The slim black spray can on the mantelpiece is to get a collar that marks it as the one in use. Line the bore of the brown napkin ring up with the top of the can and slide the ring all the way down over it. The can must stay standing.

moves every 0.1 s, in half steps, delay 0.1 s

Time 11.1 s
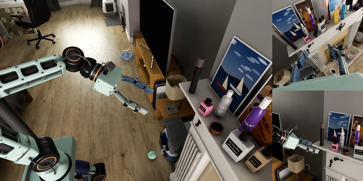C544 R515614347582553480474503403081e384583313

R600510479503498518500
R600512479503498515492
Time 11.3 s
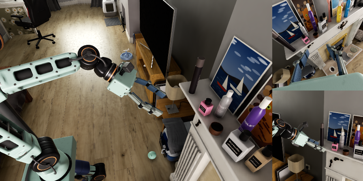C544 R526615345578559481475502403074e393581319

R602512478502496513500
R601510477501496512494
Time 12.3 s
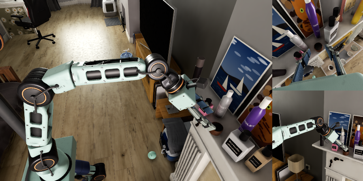C544 R566627337569571484478500402063e430586339

hold
hold
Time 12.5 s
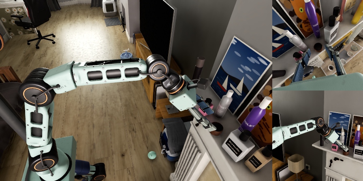C544 R566627337569571484478500403063e430586339

hold
R503508501
R506516498
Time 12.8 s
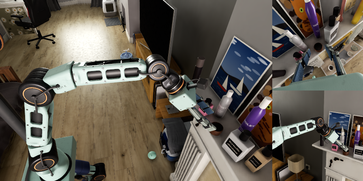C544 R566627337569571484478500403063e431586339

R517526496
R526532492
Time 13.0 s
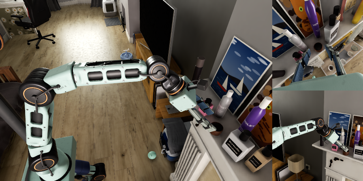C544 R567629337569571484478500403063e432587339

R529534492
R524528493
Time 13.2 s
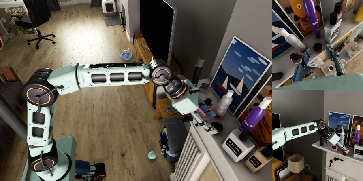C544 R570633336569571484478500403063e435588340

R519520496
R515514497500500500473
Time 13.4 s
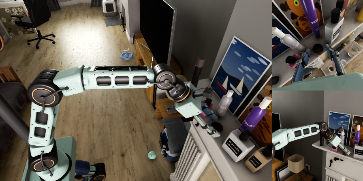C544 R573636335569571484478500403063e437589340

R508506497
R502502499
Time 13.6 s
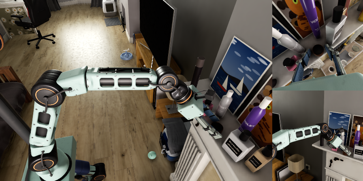C544 R574637335569571484478500403058e438589340

hold
hold
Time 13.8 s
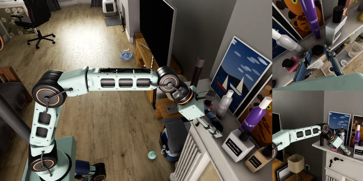C544 R574637335569571484478500403045e438589340

hold
R500498500
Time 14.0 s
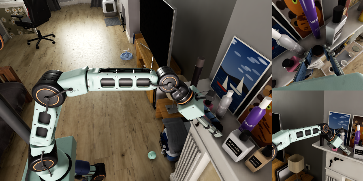C544 R574637335569571484478500403044e438589340

R500488500e501488502
R502472499e499472503
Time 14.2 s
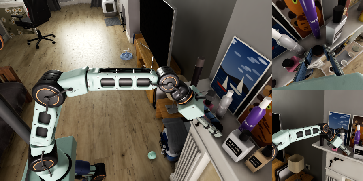C544 R574636335569571484478500403044e438588341

R500458500e501460502
R500450500e500458500
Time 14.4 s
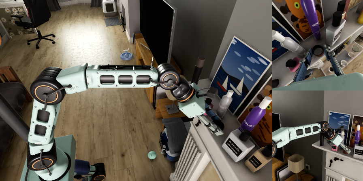C544 R574630335569571484478500403044e438584341

R500450500e500460500
R500456500e500460500
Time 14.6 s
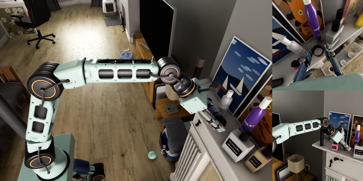C544 R574626335569571484478500403044e438580341

R500460500e500458500
R500458500e500458500
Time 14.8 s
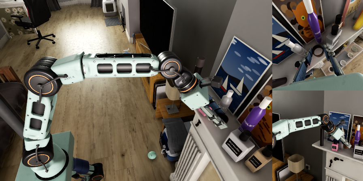C544 R574621335569571484478500403044e438575341

R500460500e500460500
R500462500e500460500
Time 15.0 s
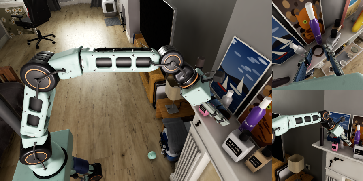C544 R574616335569571484478500403044e438571341

R500462500e500460500
R500460500e500460500
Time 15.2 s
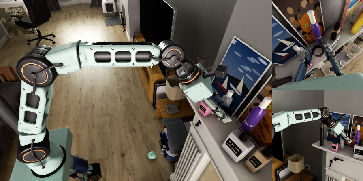C544 R574612335569571484478500403044e438566341

R500460500e500460500
R500464500e500458500
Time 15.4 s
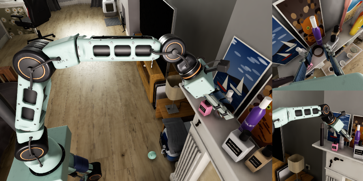C544 R574608335569571484478500403044e438562341

R500476500e500462500
R500488500e500478500
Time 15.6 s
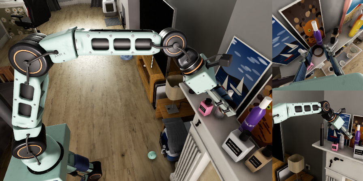C544 R574605335569571484478500403044e438558341

hold
R500500500
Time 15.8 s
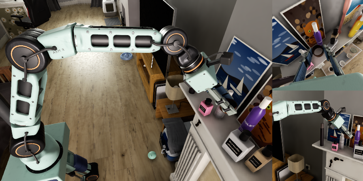C544 R574605335569571484478500403044e438557341

hold
hold
R500486500
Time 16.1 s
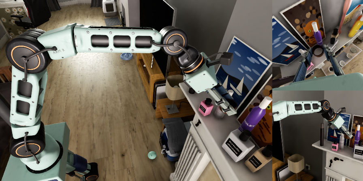C544 R574605335569571484478500403044e438557341

R500472500
R498450501
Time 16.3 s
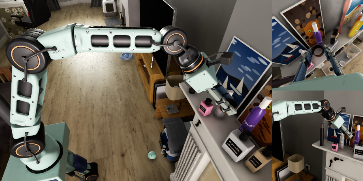C544 R574603335569571484478500403044e438557340

R499432506
R495422528500498500500
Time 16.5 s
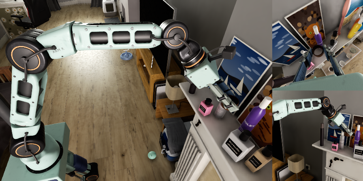C544 R574597335569571484478500403044e439557340

R492426555
R488452584
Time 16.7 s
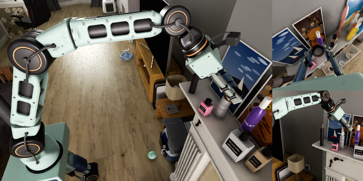C544 R573588339569571485478500402044e440558341

R487484601
R486500607
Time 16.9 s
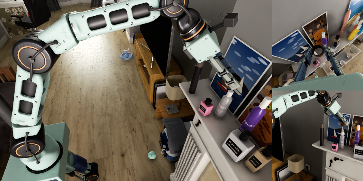C544 R572584349569571485478500402044e440559345

R485504608
R484504606
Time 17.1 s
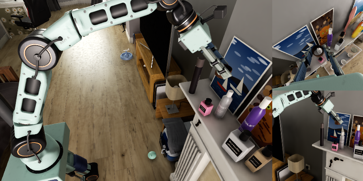C544 R570584360569571484478500402044e440560349

R485506605501498502500
R487504594e509522545
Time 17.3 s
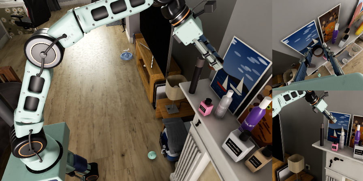C544 R568585372569571485478500402044e442562354

R490504580e510522542
R491502557e507516527
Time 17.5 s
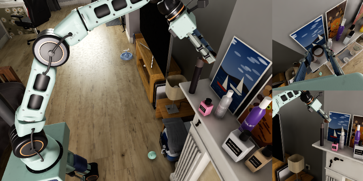C544 R566585384569571485479500402044e443565359

R496502532e503512515
R497500514
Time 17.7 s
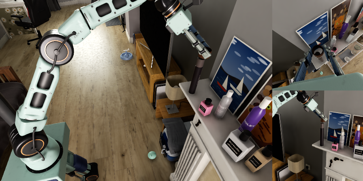C544 R566585387569571485479500402044e444566361

hold
hold
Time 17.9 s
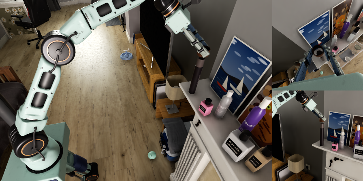C544 R565586389569571485479500402044e444566362

hold
hold
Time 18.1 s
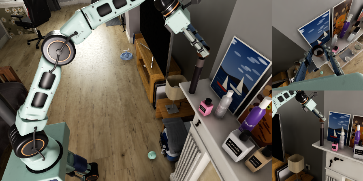C544 R565586388569571485479500402044e444566361

hold
R502508499
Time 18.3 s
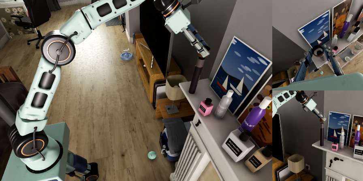C544 R565586388569571485479500402044e444566361

R501520497
R499534498
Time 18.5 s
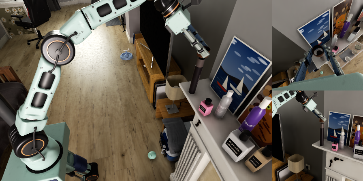C544 R566588388569571485479500402044e443565361

R500544500
R500560500
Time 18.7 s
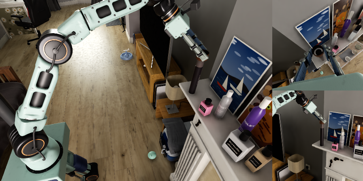C544 R565592388569571485479500402044e441564361

R501574502
R500582500
